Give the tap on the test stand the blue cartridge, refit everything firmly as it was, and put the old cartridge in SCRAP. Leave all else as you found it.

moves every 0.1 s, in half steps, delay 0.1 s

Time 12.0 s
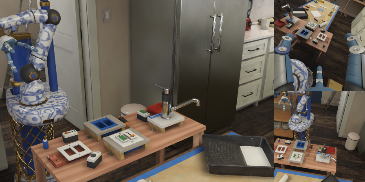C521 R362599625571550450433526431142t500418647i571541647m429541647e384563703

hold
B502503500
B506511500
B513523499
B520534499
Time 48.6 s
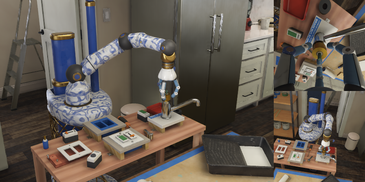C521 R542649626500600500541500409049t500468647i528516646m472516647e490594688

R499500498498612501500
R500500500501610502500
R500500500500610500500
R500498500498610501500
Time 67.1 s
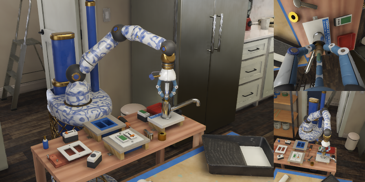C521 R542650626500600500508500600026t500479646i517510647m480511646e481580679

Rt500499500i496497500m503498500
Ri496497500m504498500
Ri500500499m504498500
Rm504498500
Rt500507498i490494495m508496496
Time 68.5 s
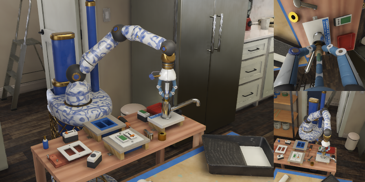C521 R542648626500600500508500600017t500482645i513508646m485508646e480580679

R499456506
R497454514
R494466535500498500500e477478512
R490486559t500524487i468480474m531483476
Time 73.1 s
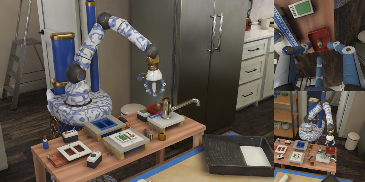C521 R526659662517598508512490599049t500468647i528516646m472517646e448560692

R412468430524530456500
R423478433521528458500e314480315
R437480424519528459500
R448476405516528454500
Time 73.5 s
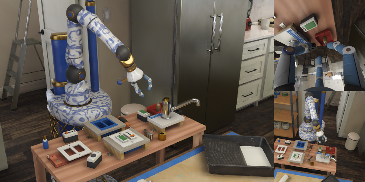C521 R510652647551585517525466591049t500468647i528516646m472517646e411554656

R452484393512526456500
R453492383509526463500
R447496384503526472500
R435498392499526479500
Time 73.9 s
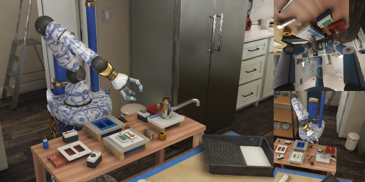C521 R498649621577563510531450581049t500468647i528516646m472517646e383569637

R422498401496526486500e420538520
R409498411496528493500
R400498419494530499500
R393498426494530502500
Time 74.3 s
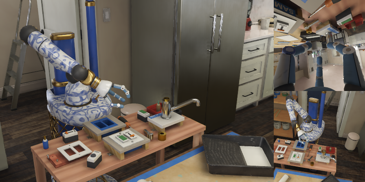C521 R482649603582557495540449576049t500468647i528516646m472517646e367575645

R389498431492532503500
R386500438492534503500e473498579
R386500445492534505500
R388500451495536510500
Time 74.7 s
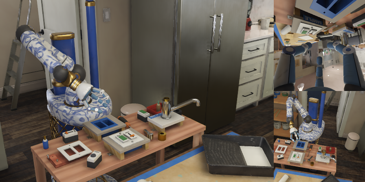C521 R457649589578557473558453567049t500468647i528516646m472517646e360576661

R396498465499538517500
R410498482507538526500
R429498501518534536500
R449500514531528544500
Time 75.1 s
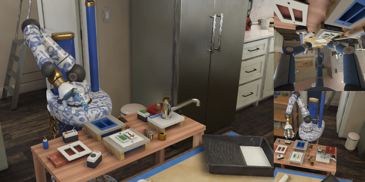C521 R436649582559567456579462548049t500468647i528516646m472517646e374564676

R466508522538522544500
R474514522537518538500e621460491
R468516509530518528500e570482479
R457518492522520519500e554488465
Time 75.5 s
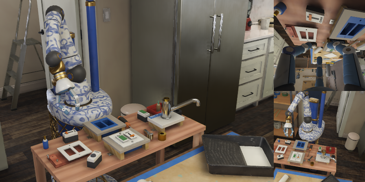C521 R427651587531589467594478527049t500468647i528516646m472517646e400554676

R447524473519524514500e583488440
R435526454520526513500e649494406
R429526441521528515500
R426536436529528519500e676562337
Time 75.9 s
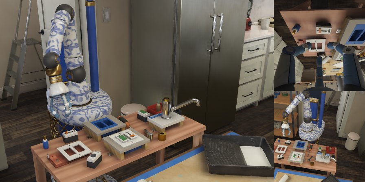C521 R414656580516596477599485507049t500468647i528516646m472517646e427554658

R429546441535526521500e634590331
R445552455530522517500e604608352
R463548472519514511500e590614385
R482536488509506506500e564586430
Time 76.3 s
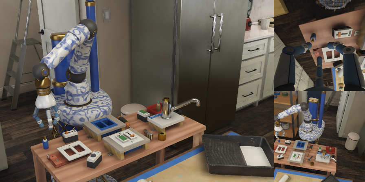C521 R401665570502600498599498488049t500468647i528516646m472517646e451575626

R494524494e533546469
Re512516490
hold
hold
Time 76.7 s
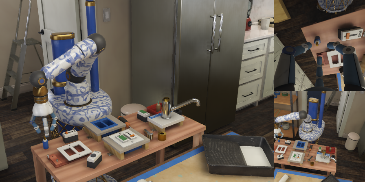C521 R399669569500600500599500487049t500468647i528516646m472517646e455581622

hold
hold
R494508502t500504500i497499501m502498501e511518491
R489518502t500505500i497498501m503498501e523542476
R488534500t500505500i496498500m504497500e537574462
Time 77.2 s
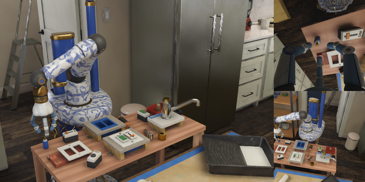C521 R398671569500600500599500487046t500470647i527516647m473516647e457586620

R489546502500502500500t500505500i495497500m505497500e545608452
R493550500t500505500i495497500m505497500e541614457
R496544498498500501500t500505500i495497500m505497500e532602468
R497532499t500505500i495497500m505497500e520572480
